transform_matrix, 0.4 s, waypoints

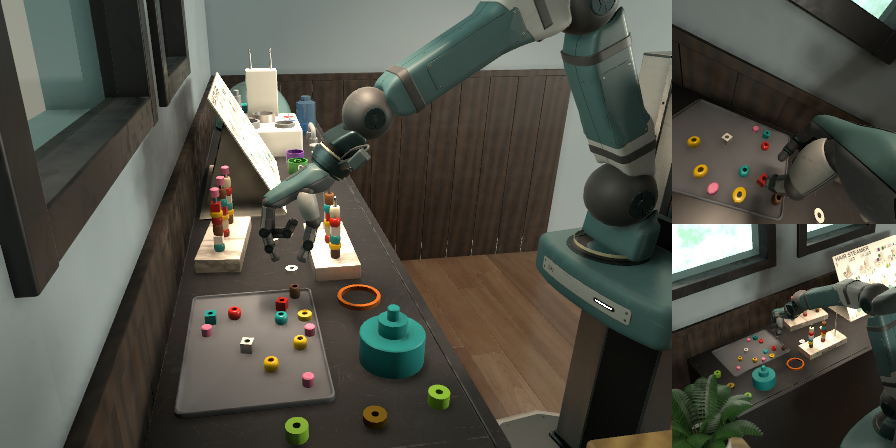R 646 -24 100, 9 22 -97, 92 -38 -1, 13, tips 16 27 124, 16 67 125, 6 43 74. Base. Camera 802 690 454, -28 -88 -39, -95 31 0
matrix: 0.374 0.923 0.086 0.646 0.897 -0.384 0.221 -0.024 0.237 -0.005 -0.971 0.100; gripper: 0.013; thumb: 0.016 0.027 0.124; index: 0.016 0.067 0.125; middle: 0.006 0.043 0.074
base: 0.000 0.000 0.000

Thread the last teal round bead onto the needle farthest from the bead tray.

matrix: 0.420 0.894 0.153 0.666 0.842 -0.447 0.301 0.007 0.338 0.002 -0.941 0.048; gripper: 0.012
